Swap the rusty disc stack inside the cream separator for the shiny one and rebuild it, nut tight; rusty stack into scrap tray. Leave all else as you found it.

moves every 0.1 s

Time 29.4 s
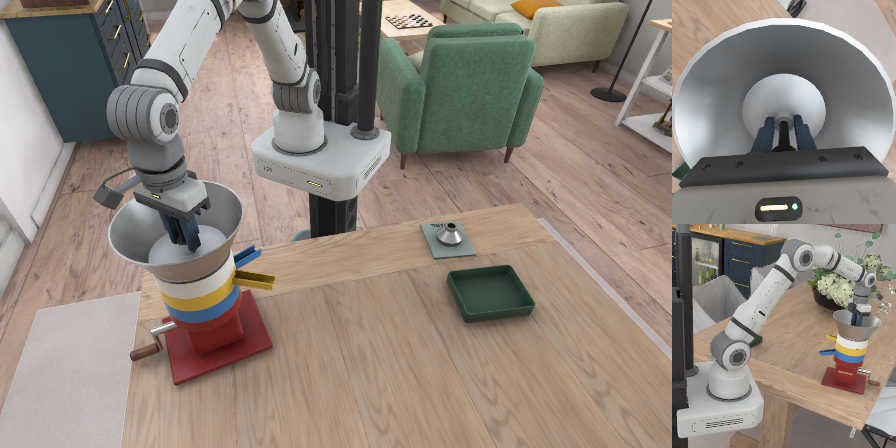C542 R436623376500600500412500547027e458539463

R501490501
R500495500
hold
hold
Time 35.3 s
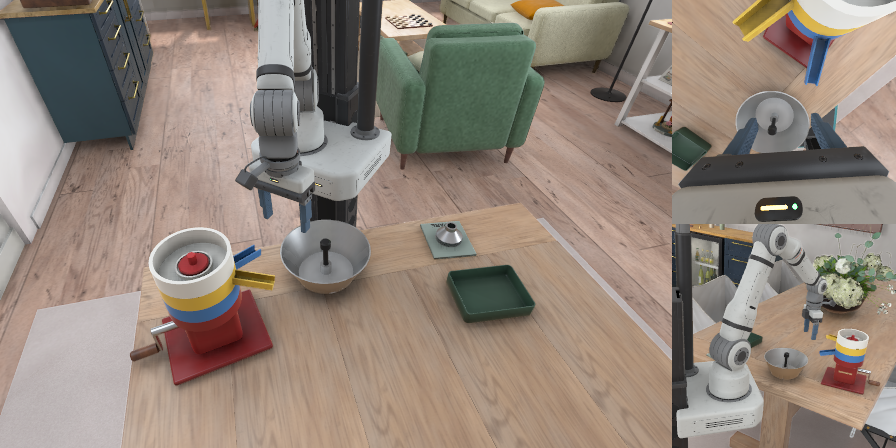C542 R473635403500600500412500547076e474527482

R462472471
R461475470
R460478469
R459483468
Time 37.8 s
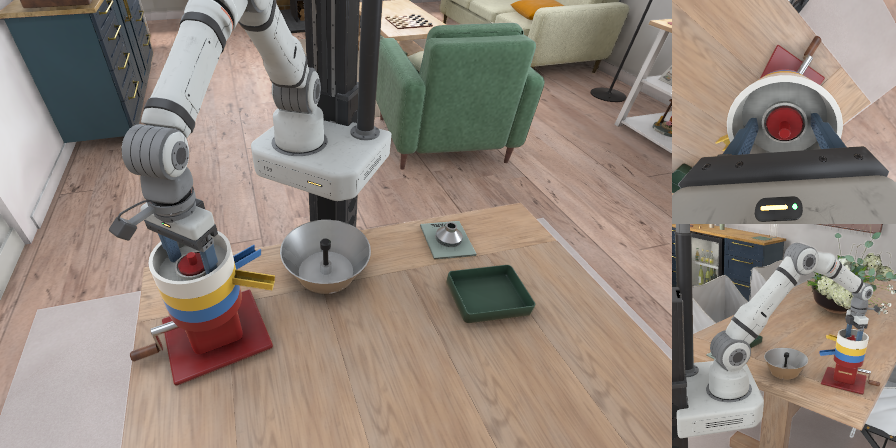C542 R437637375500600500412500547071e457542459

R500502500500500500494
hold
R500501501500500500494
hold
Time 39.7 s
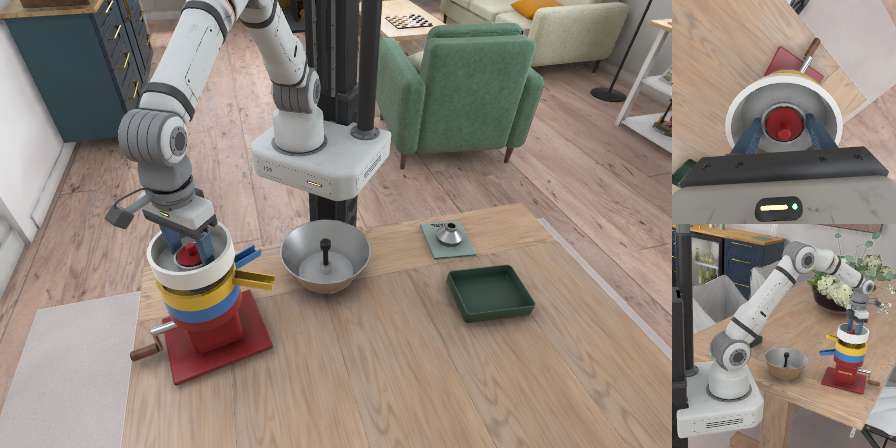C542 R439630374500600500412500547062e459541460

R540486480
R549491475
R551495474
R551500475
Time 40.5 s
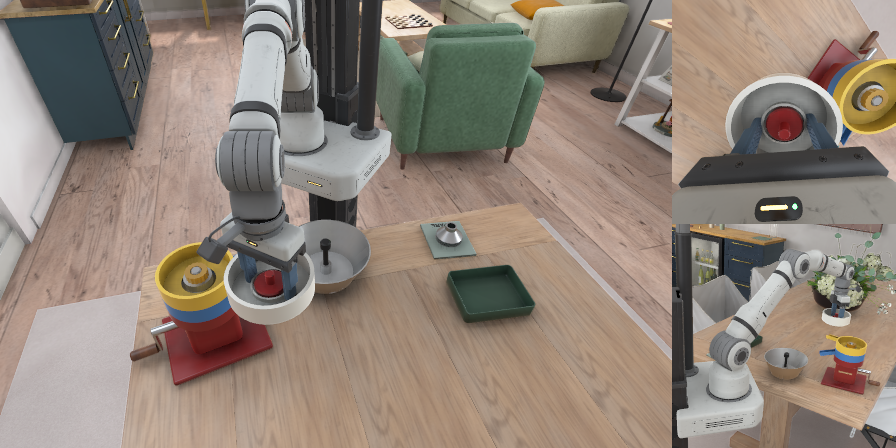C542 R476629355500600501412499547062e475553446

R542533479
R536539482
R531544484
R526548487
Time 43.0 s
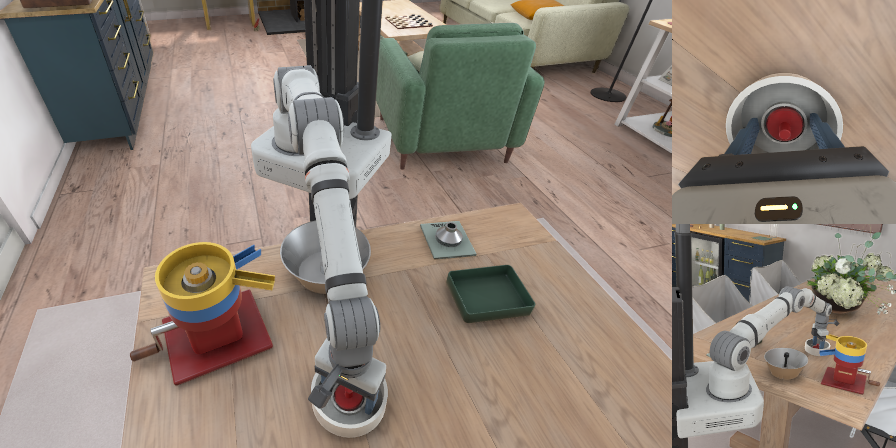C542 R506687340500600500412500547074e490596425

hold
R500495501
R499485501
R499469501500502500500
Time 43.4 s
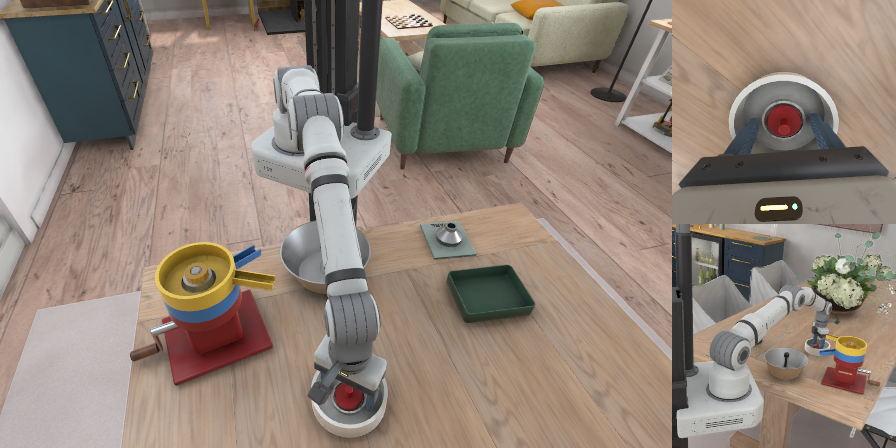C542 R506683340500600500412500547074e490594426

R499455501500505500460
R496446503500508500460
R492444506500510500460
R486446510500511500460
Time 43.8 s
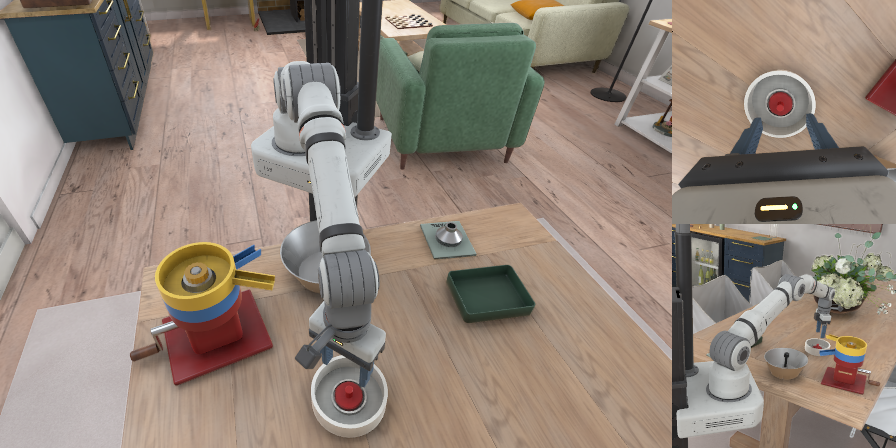C542 R503662342500600500418500557058e489582430

R482449513501511500460
R476453517501511500468
R470457521501512501500
R464464525500512501500
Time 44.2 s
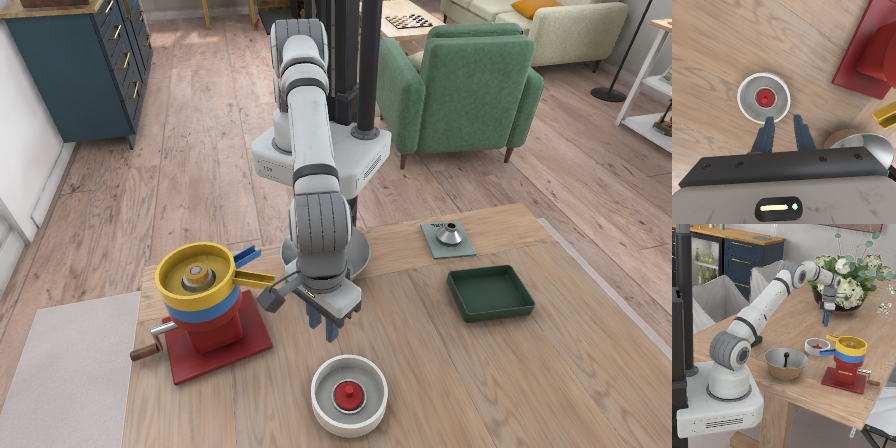C542 R493643349500600500428500569022e484565437

R461470528500512500500
R457478530500511500500
R455483531500511500500
R454488532501511500500
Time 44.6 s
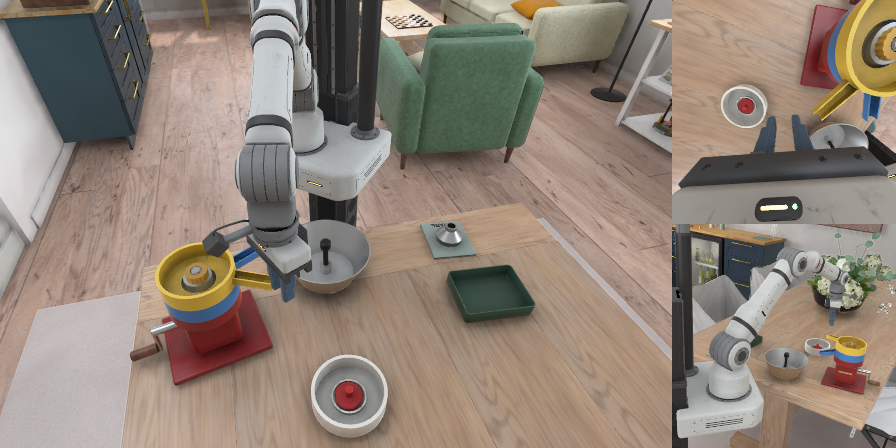C542 R478635359500600500438500578022e475550449

R454491533501512500500
R453495533501512500500
R453498533500511501500
R453500533500511501500
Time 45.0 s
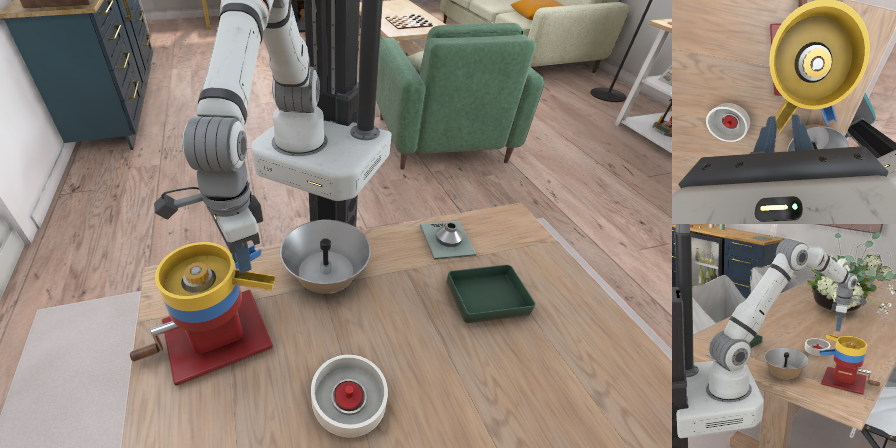C542 R457632374500600500453500588022e467541459

R453501533500512500500
R453503532500512500500
R454504532501511500500
R461507527501509501500
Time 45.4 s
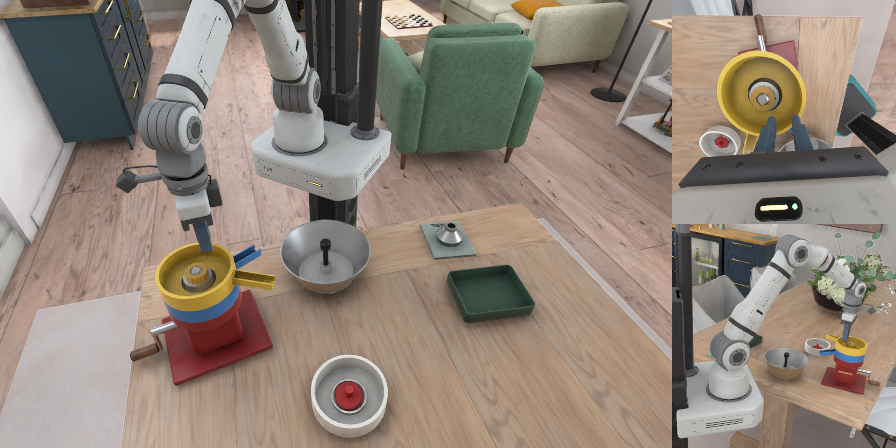C542 R438633387501600500468500595022e460535468

R471508521500508500500
R483508512
R493504505
hold
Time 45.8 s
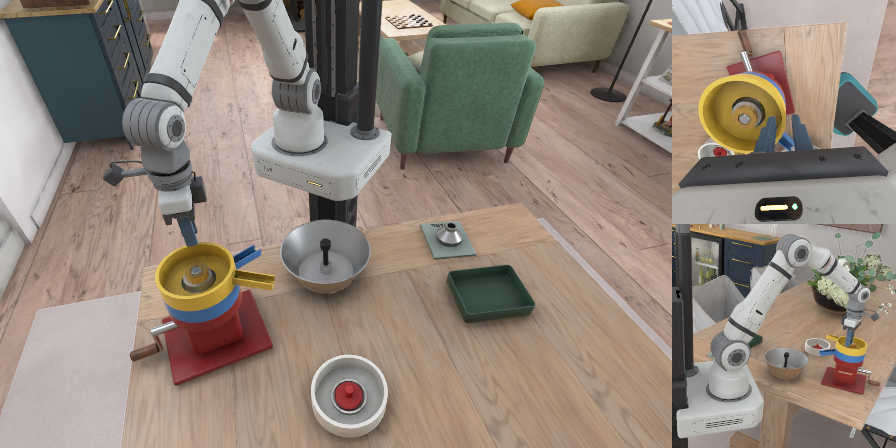C542 R432635391501600500473500596022e457534470

hold
hold
R500506500500500501500
R500512500
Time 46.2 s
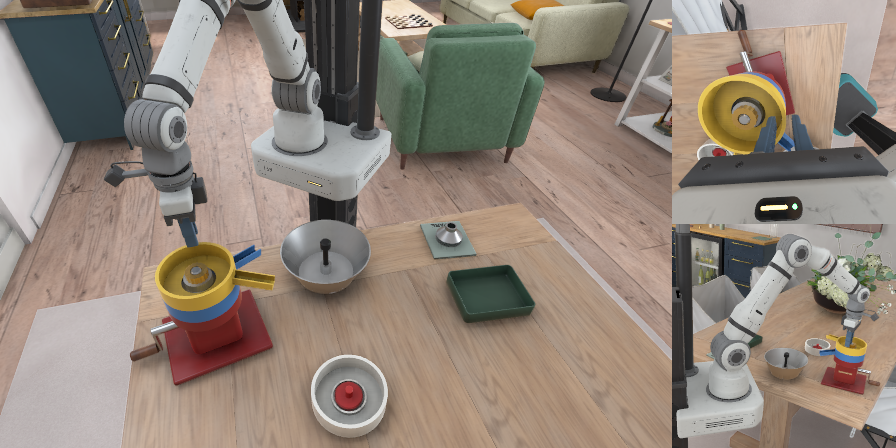C542 R432635391500600500473500596022e457534470

R500517500
R499518500
R500517501
R500513501500500500493
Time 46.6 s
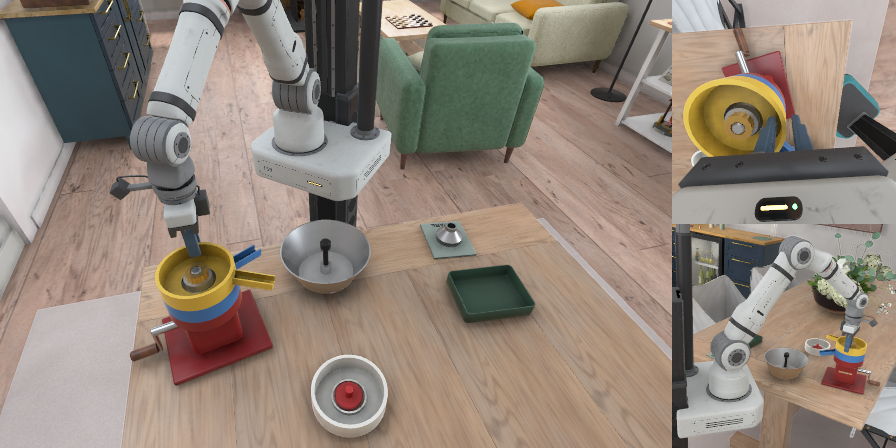C542 R432642391500600500473500596022e456536468

R500508500
hold
R500502500500500500494
hold
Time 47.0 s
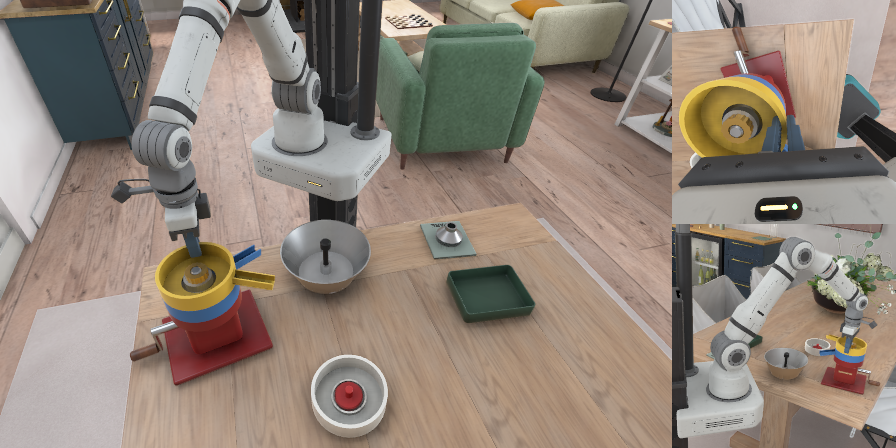C542 R432644391500600500473500596008e456537467

R500501500500500500497
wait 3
R501501501500500500497
R501501501500500500504
hold
hold
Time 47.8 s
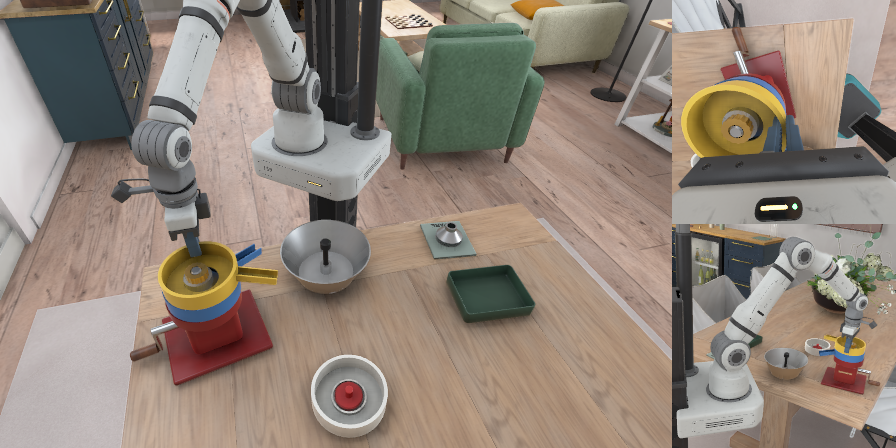C542 R432644391500600500474500596005e456537467

R500495500
R500488500
R501479500
R501474500
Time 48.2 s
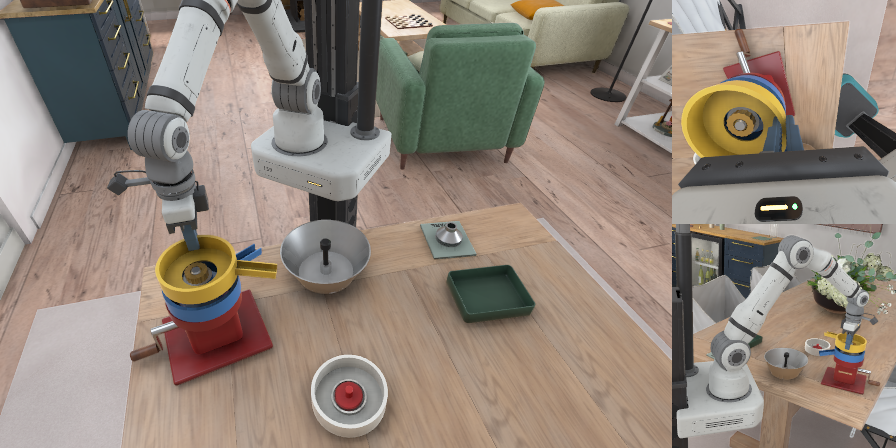C542 R432638391500600500473500596006e456535468

R500476500
R500482500
R500491500
R500497500
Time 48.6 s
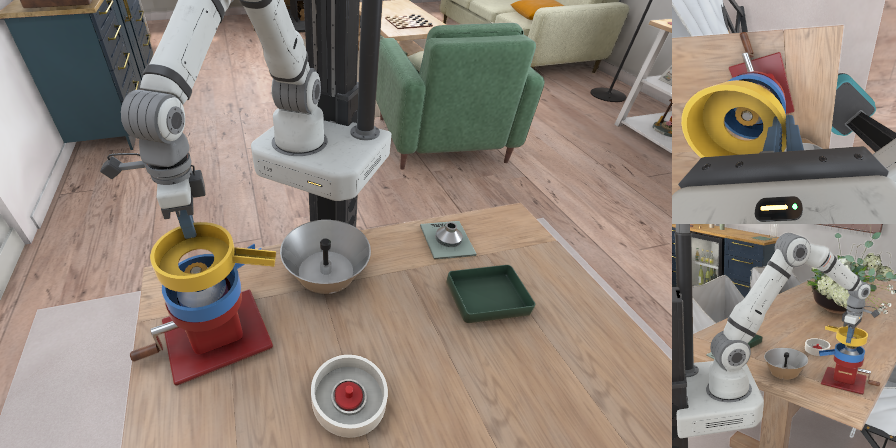C542 R432631391500600500473500596006e457533471

hold
hold
hold
R505496493500503500500
R510493483500507500500
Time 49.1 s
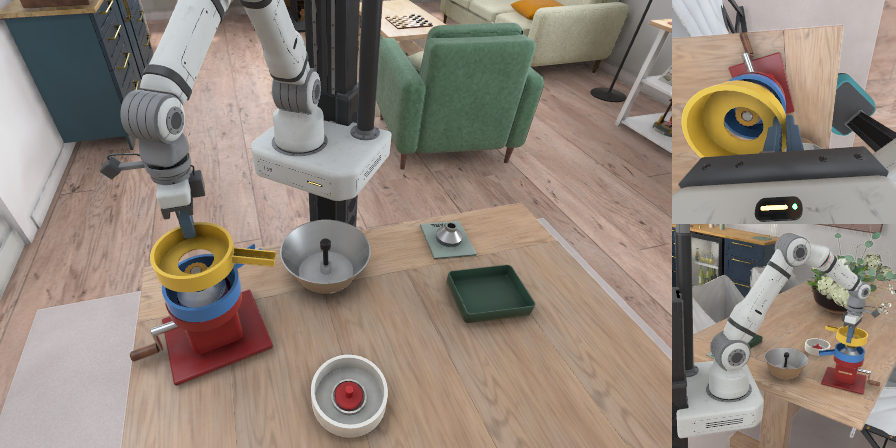C542 R432631391500600500474500597006e457534471

R518492468500511500500
R523496458499515500500
R527500451499516500500
R528504450499517500500
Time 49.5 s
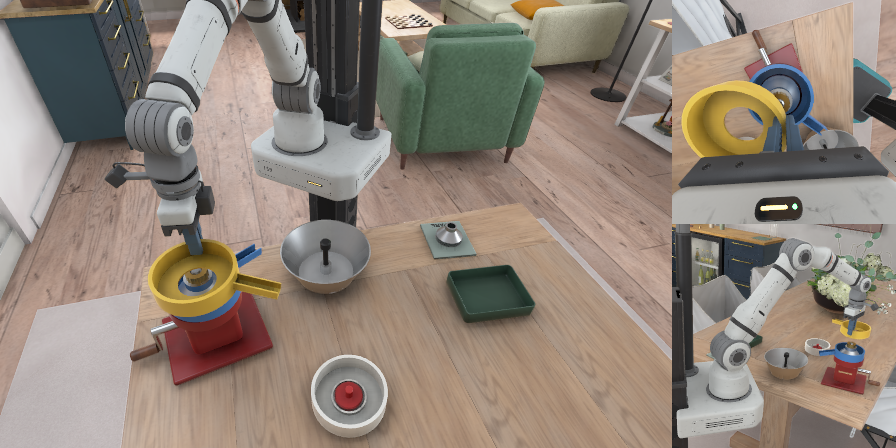C542 R439629378500600501490499600006e460540461

R527512452500517500500
R525522455499517500500
R522533460499517500500
R519541465499517500500
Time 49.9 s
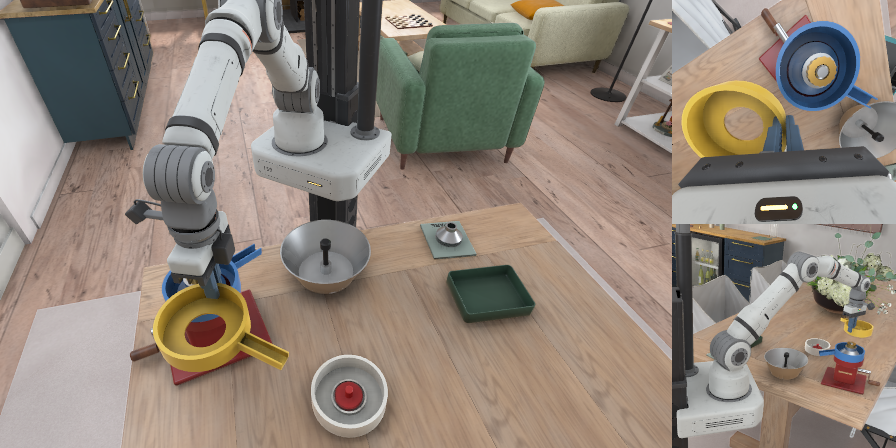C542 R451636357499600501517499599006e463554446

R516548472499517499500
R513552477499517499500
R511553481499517500500
R509554483499517500500
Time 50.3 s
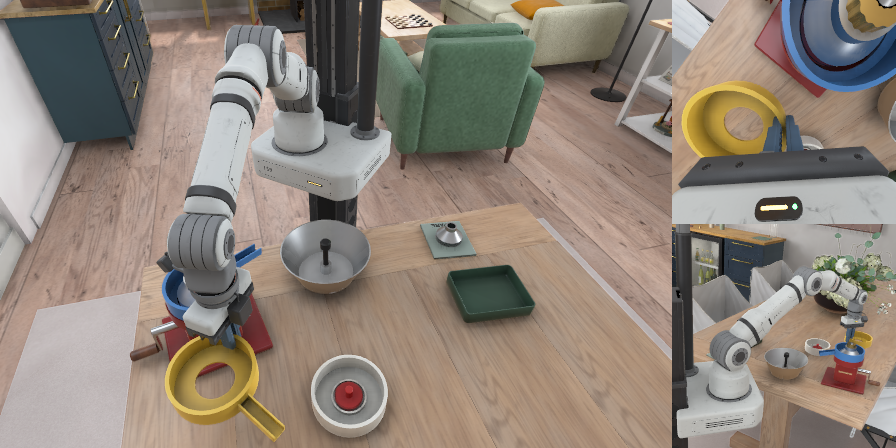C542 R457656347500600501540499592006e465569435

R509555484499517500500
R508554485499516500500
R507547489499514500500
R504539492499510500500
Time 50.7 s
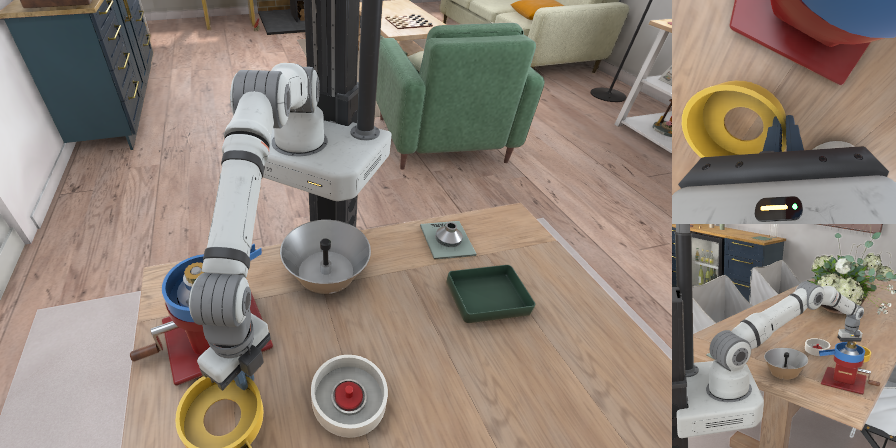C542 R460677341500600501559499581006e466585427

R502527497499506500500
R501518499
R500508500
hold
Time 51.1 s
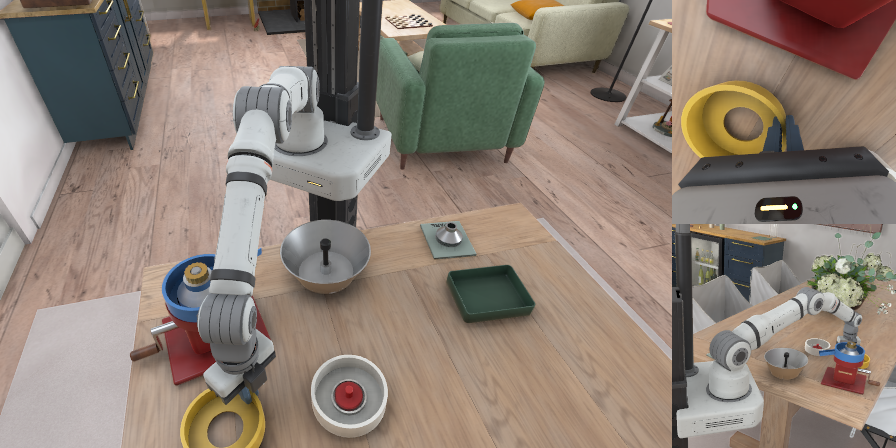C542 R461685340500600499563500577006e466590426

hold
R500501500
R500501500500500500500
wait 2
R500501500500500500514
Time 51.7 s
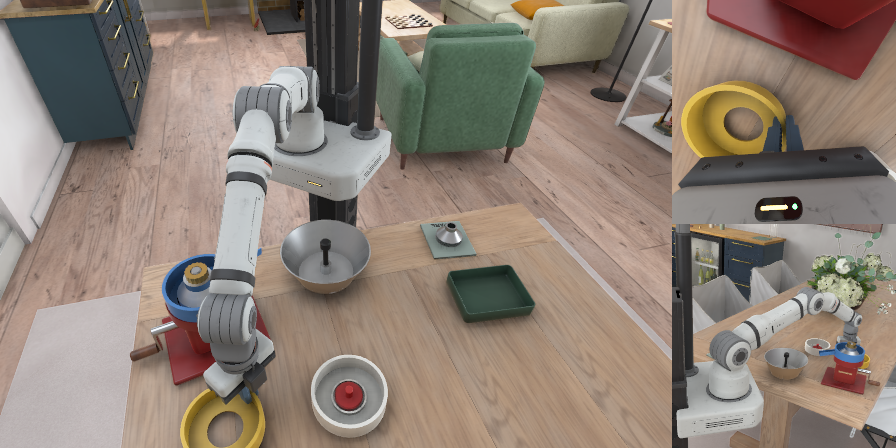C542 R461685340500600500563500577006e466590426

hold
hold
hold
R500500500
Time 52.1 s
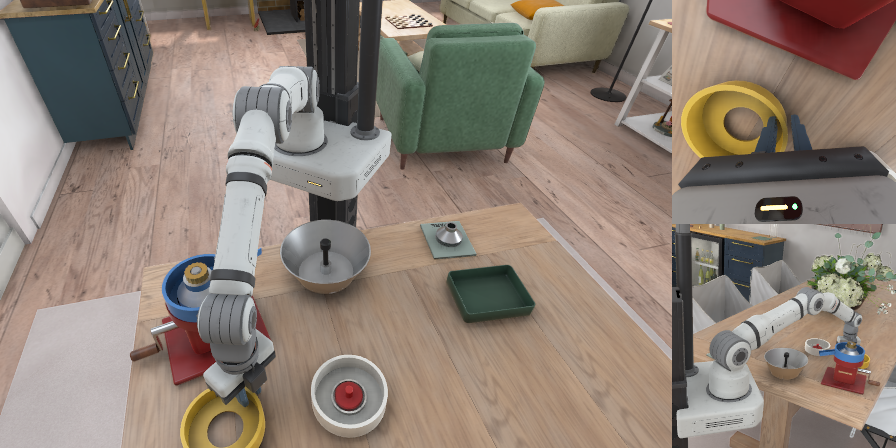C542 R461685340500600500563500577020e466590426

R500493500501500500500
R500483501
R499469502500505500500
R498460504500511500532
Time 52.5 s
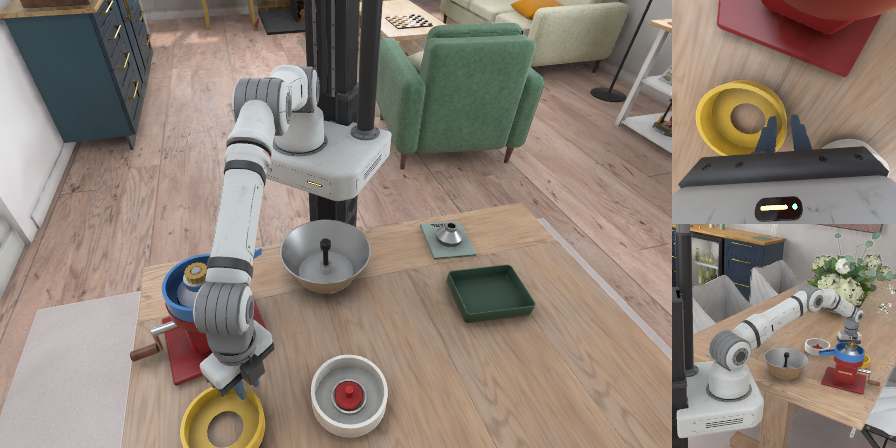C542 R460676340500600500567500575020e466587427

R495454507500515500500
R492455512500517500500
R489457516500519500500
R488459519500519500500
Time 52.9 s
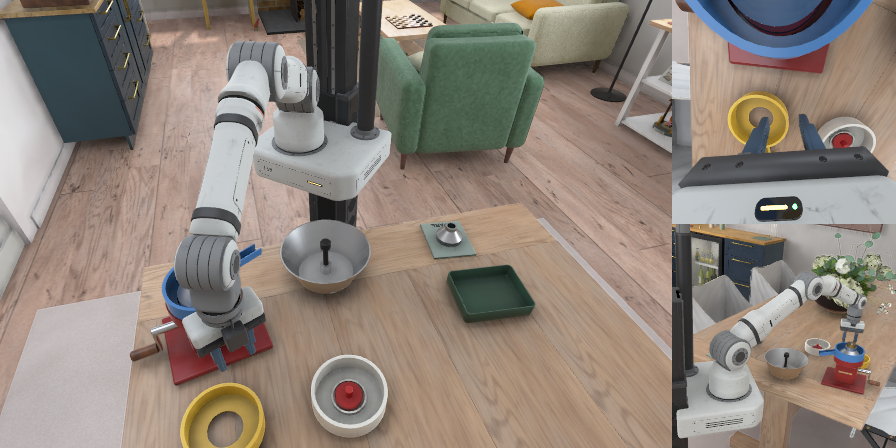C542 R457658345500600500583500556046e465573433

R486461521501519500500
R484462524501518500500
R483463526501518500500
R482465527500518500500
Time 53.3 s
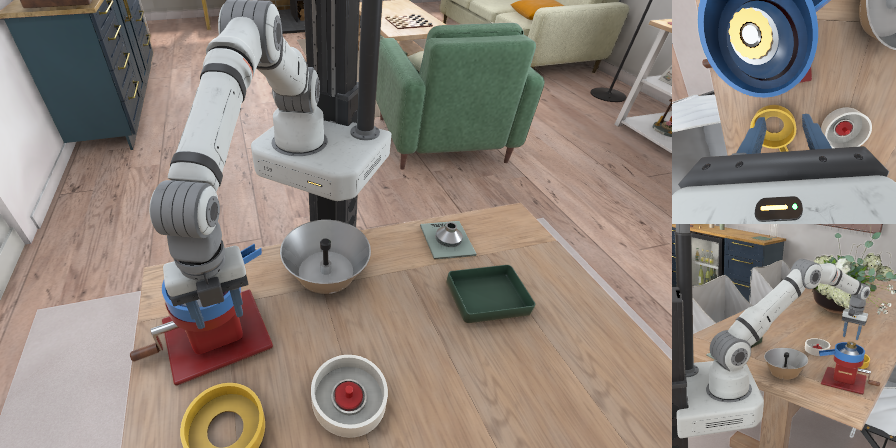C542 R451643355501600500594499534052e463559442

R480469529500519501500
R478473532500519501500
R477482535501519500500
R476492537501518500500
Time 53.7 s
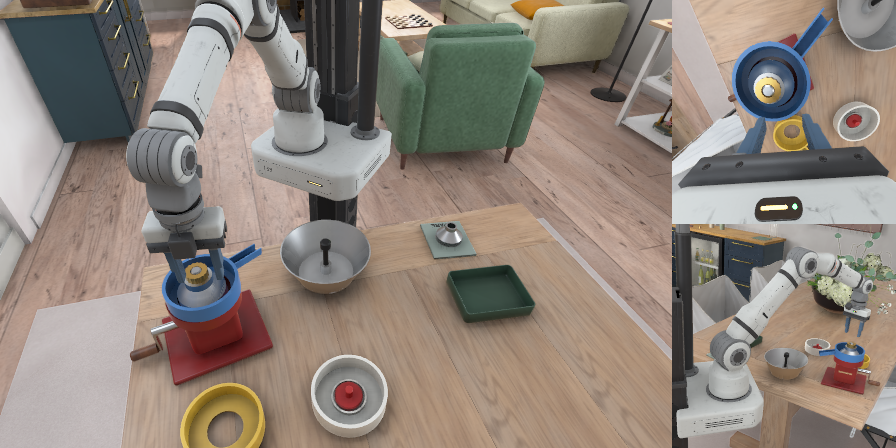C542 R442633368500600500600500508052e460547453

R480503530501515500500
R486509521500511500500
R493509511500507500500
hold
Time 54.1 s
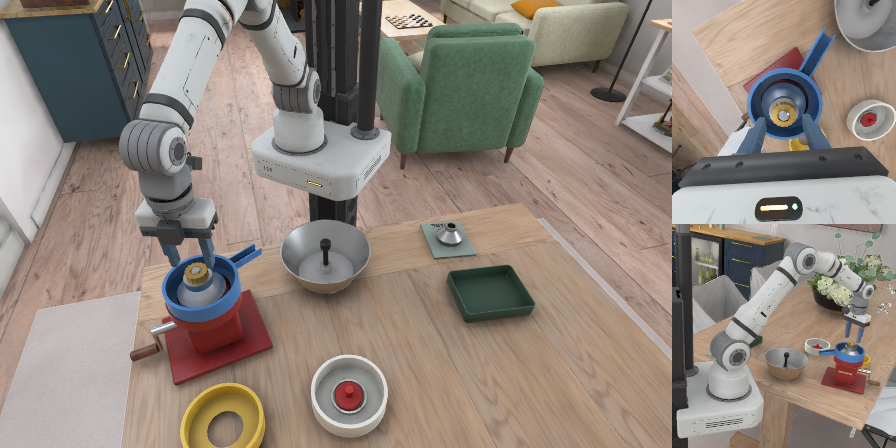C542 R437635376501600500600499493052e457542459

hold
hold
hold
R500506500500499500500
R500511501
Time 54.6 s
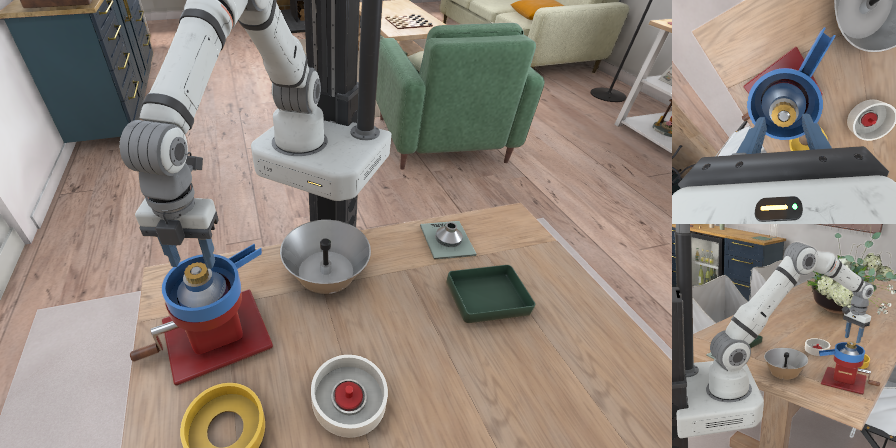C542 R437636376500600500600500494052e457542459

R500515501
R500515501
R500514500
R500511500500500501460
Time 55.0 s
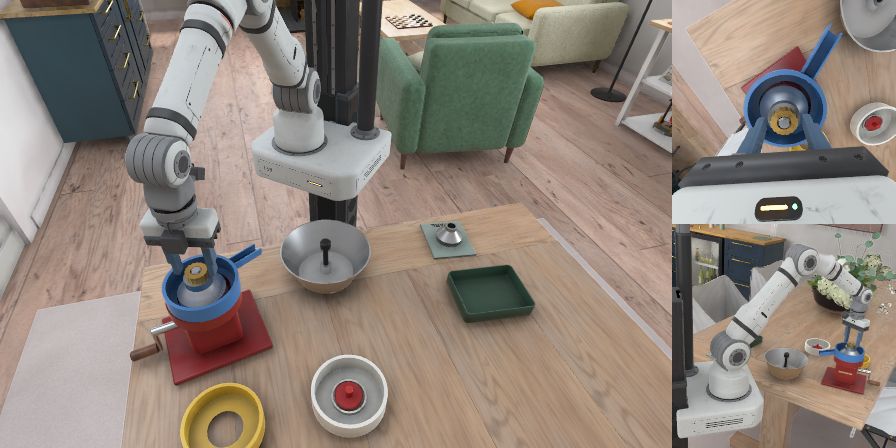C542 R437641376500600500600500494052e457544457

R500507500500500501460
R500504500500500500460
R500502500500500500460
R500502500500500500490
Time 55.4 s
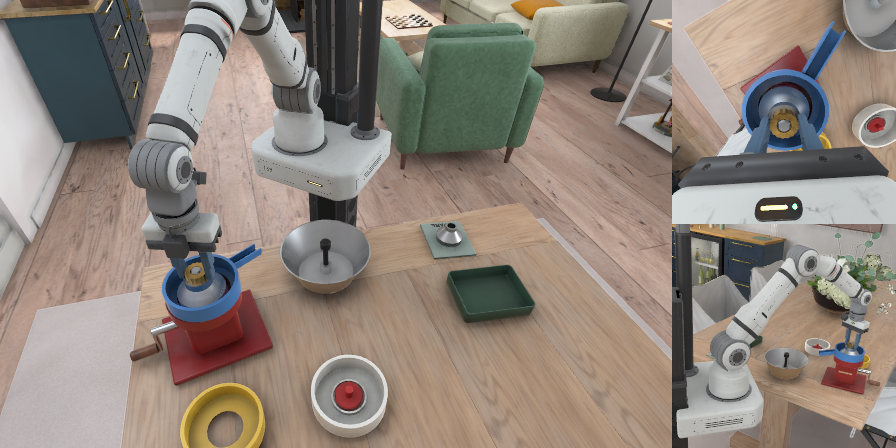C542 R437643376500600500600500494038e457544457

R500502500500500500490
R500502500500500500490
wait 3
R500501500500486500500
R500501500500471500500
R500501500500455500500
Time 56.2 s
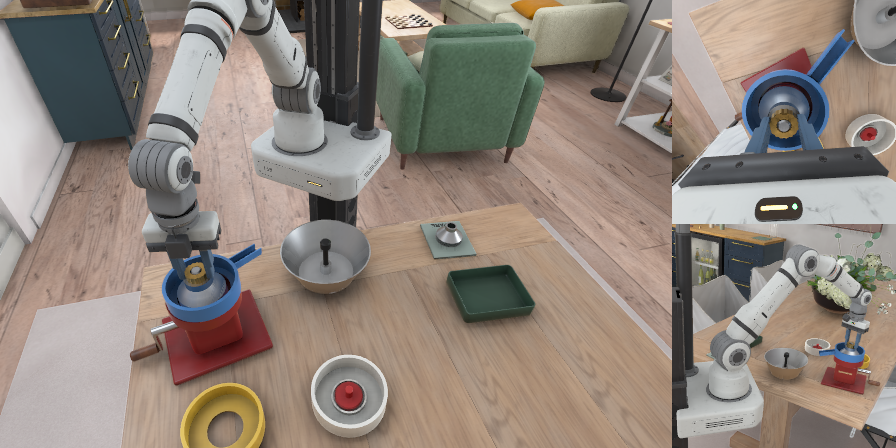C542 R437643376500600500599500513037e457544457

R500501500500446500500
R500501500500441499500
R500501500500440499500
R500501500500440499500
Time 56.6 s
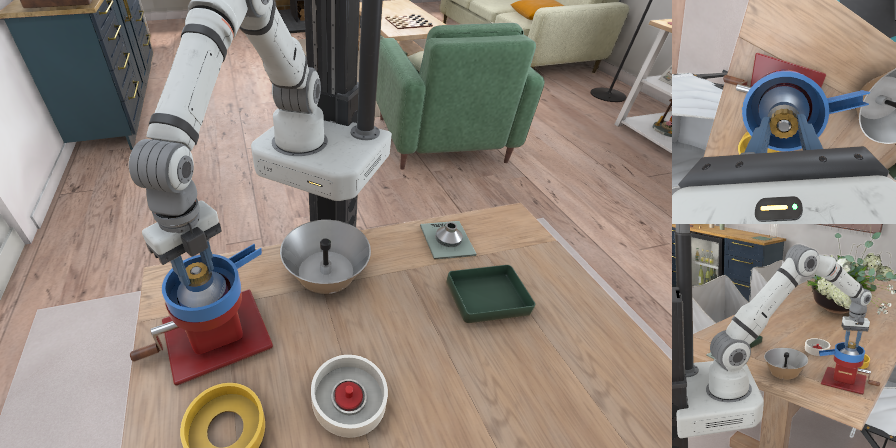C542 R437643376499600500570500572037e457544457

R500501500500440499500
R500501500500440499500
R500501500500439499500
R500501500500439499500
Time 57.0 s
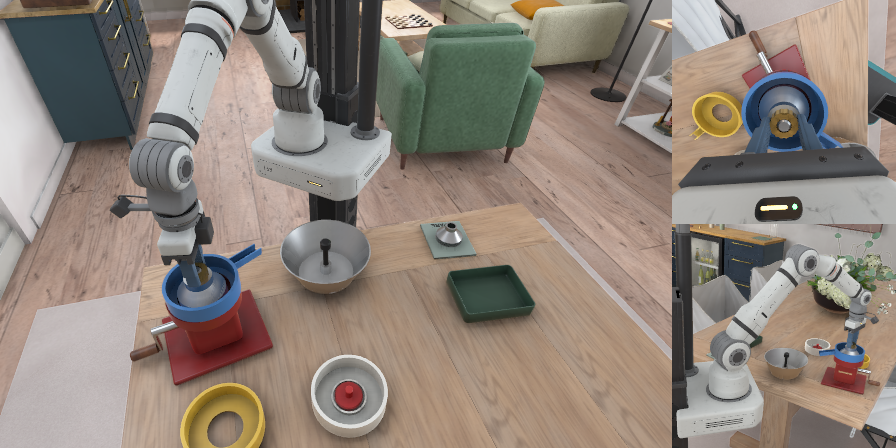C542 R437643376499600499483500599037e457544457

R500501500500440499500
R500501501501440499500
R500501501501440499500
R500501501501439499500
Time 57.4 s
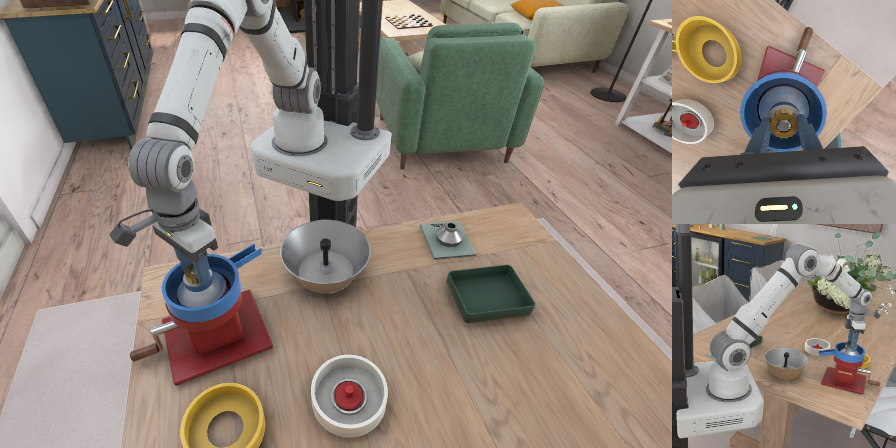C542 R437643376500600499416500554037e457544457

R500501501500439500500
R500501501500440500500
R500501501501440500500
R500501501501440500500
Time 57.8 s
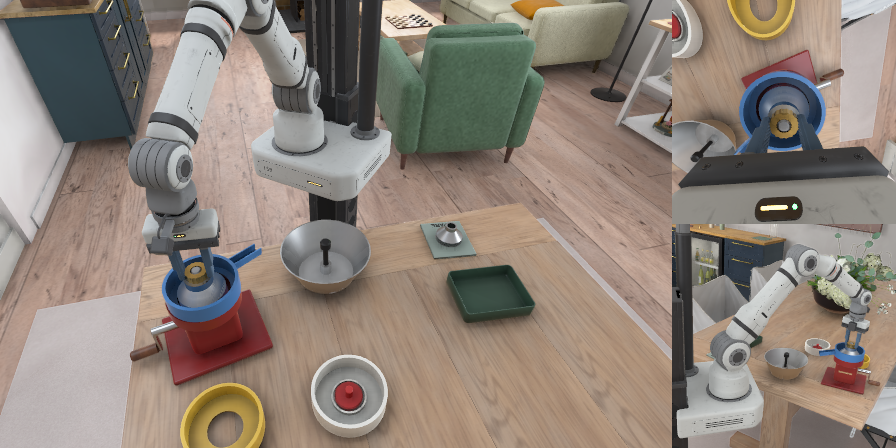C542 R437643376500600499403500474037e457544457

R500501501501439500500
R500501501501439500500
R500501501501440500500
R500501501501440500500
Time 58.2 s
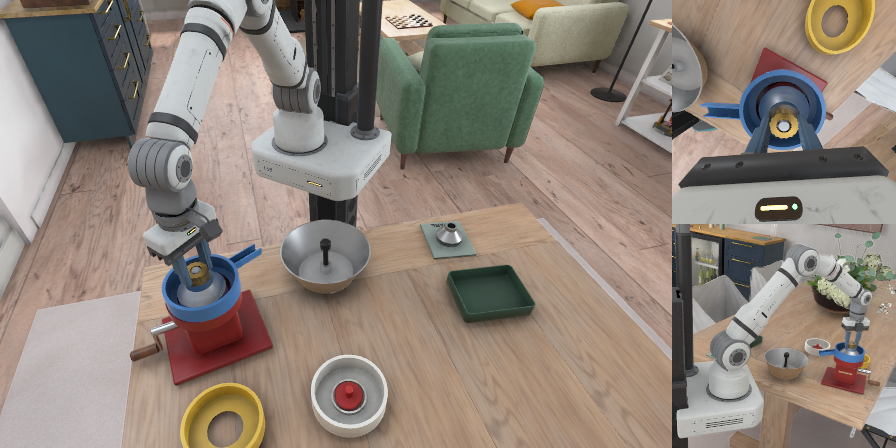C542 R437642376500600499454500411037e457544457

R500501501501440500500
R500501501500439500500
R500501501500439500500
R500501500501439500500
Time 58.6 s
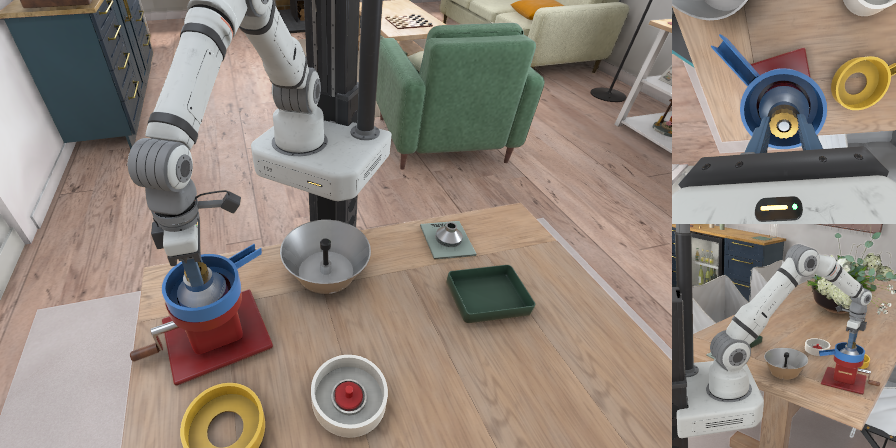C542 R437642376500600500535500406037e457544457

R500501500501441500500
R500501500500449500500
R500501500500460500500
R500501500500477500500
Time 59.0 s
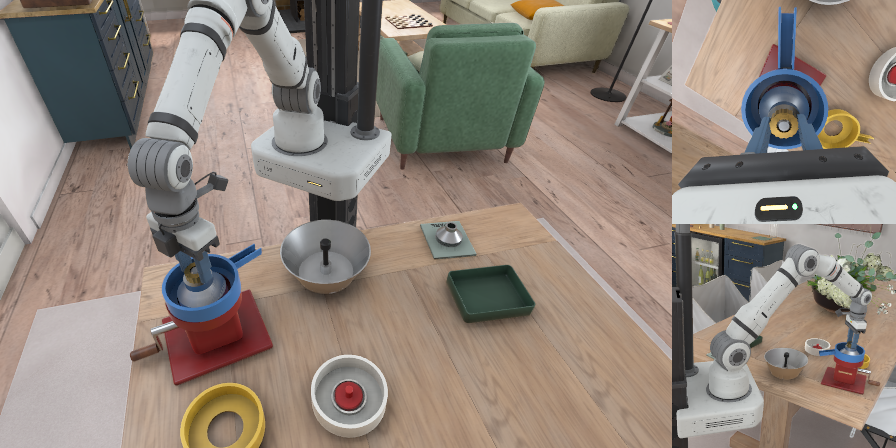C542 R437642376500600500588500452037e457544457

R500501500500491500500
hold
hold
R500501500500500500511
hold
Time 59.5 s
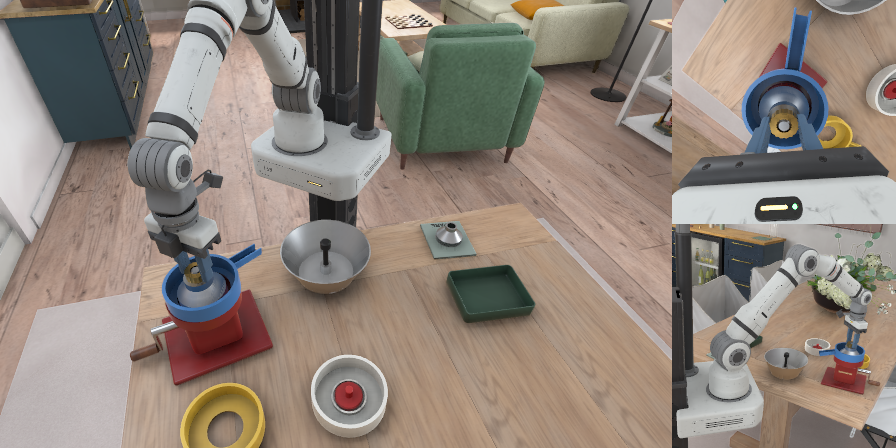C542 R437642376500600500591500459037e457544457

hold
hold
hold
hold
R500501500500502500500
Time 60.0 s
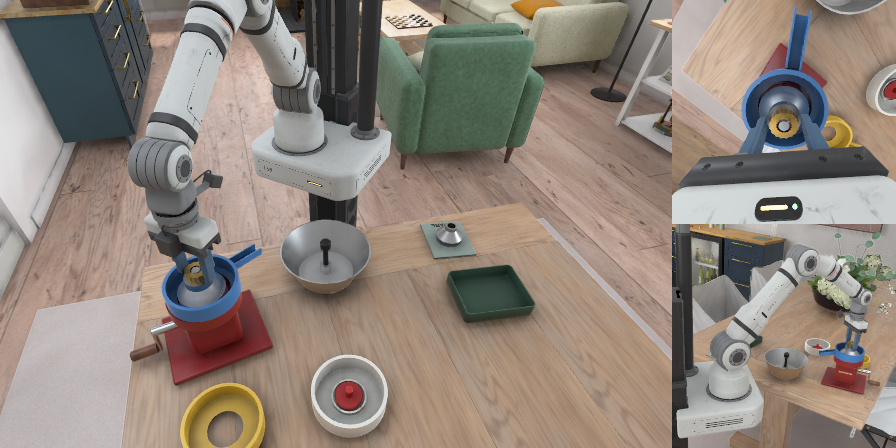C542 R437642376500600500591500459048e457544457

R500501500500514500500
R500501500500528500500
R500501501500543500500
R500501501500553500500
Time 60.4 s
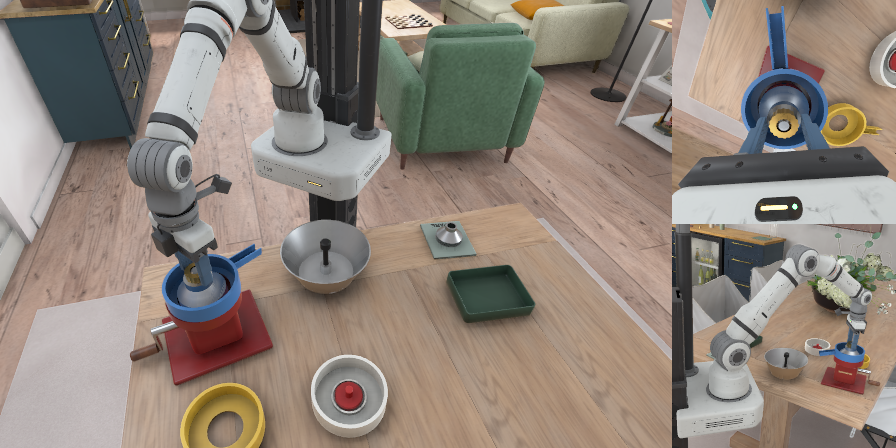C542 R437642376500600500572500431048e457544457

R500501500500559500500
R500501500501560500500
R500501500501560500500
R500501500500560500500
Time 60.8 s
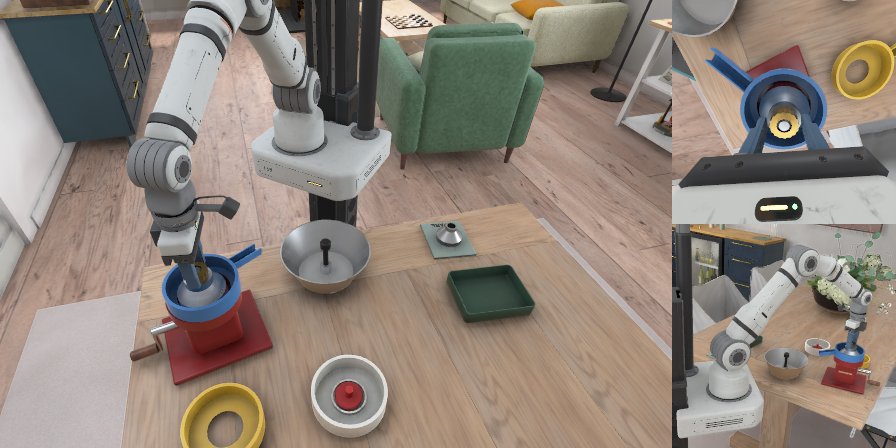C542 R437642376501600500509500400048e457544457

R500501500500560501500
R500501500500560501500
R500501500500559500500
R500501500500560500500
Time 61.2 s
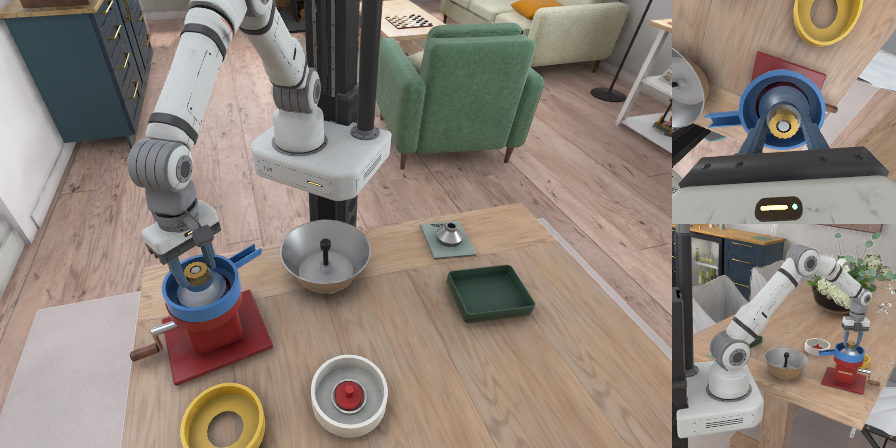C542 R437643376500600500433500426048e457544457

R500501501500560500500
R500501500500560500500
R500501500500560500500
R500500500500560500500
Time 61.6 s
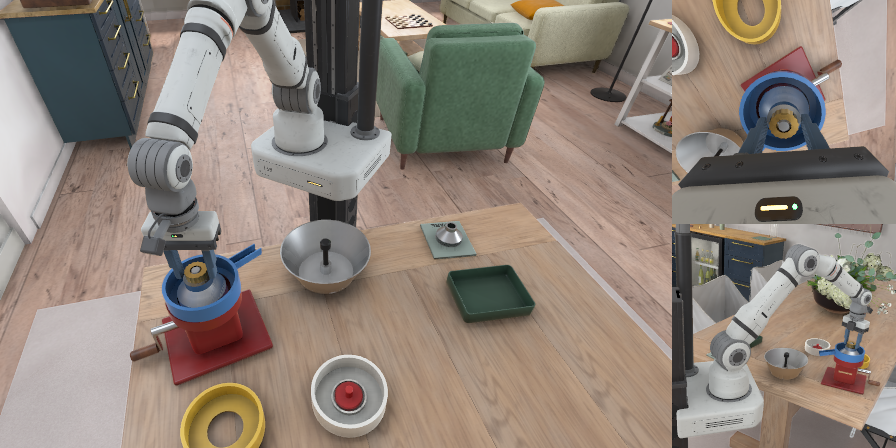C542 R437642376500600499400500510048e457544457

R500501501500560500500
R501501501500559500500
R500501501500559500500
R500501500500560500500
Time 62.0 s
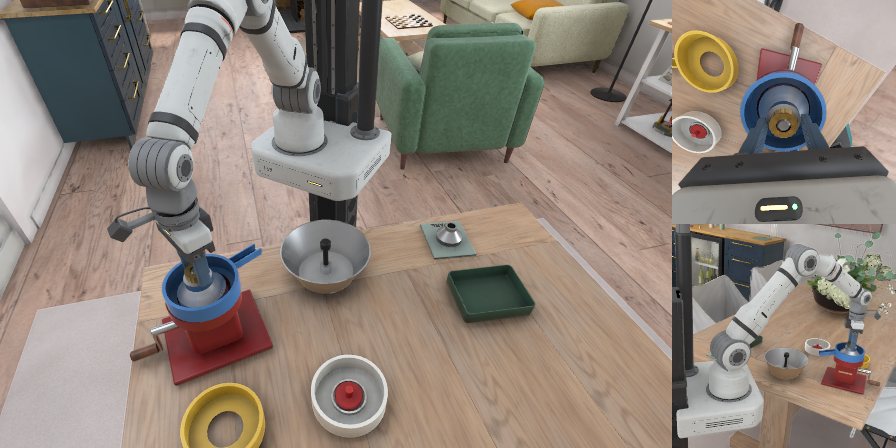C542 R437642376500600499439500579048e457544457

R500501500500560500500
R500501500500560500500
R500501500500560500500
R500501500500560500500
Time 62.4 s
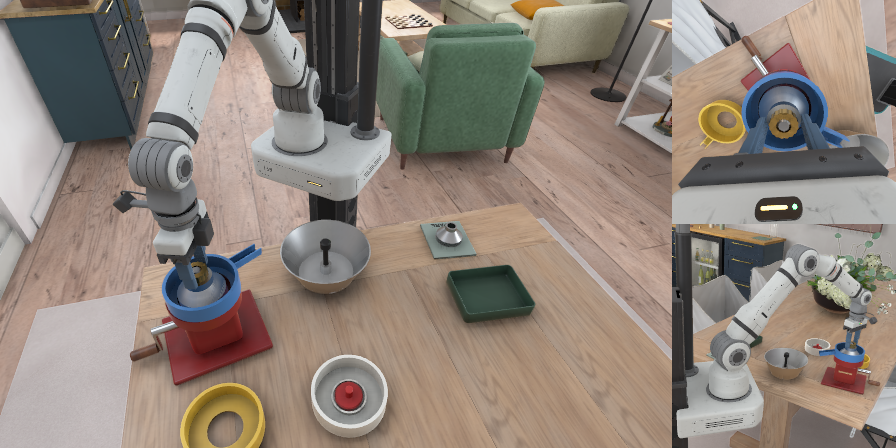C542 R437642376500600500507500600048e457544457

R500501500500560500500
R500501500500560500500
R500501500500560500500
R500501500500558500500
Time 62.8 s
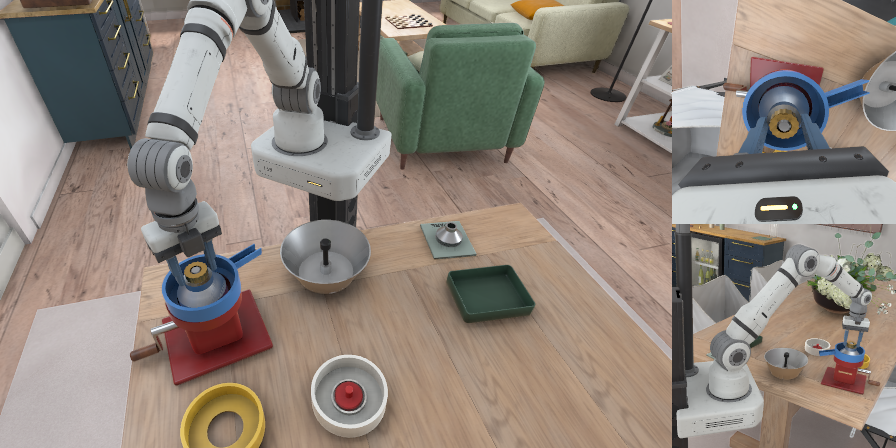C542 R437643376500600500585500553048e457544457

R500501500500550500500
R500501500500540500460
R500500500500526500460
R500500500500514500460
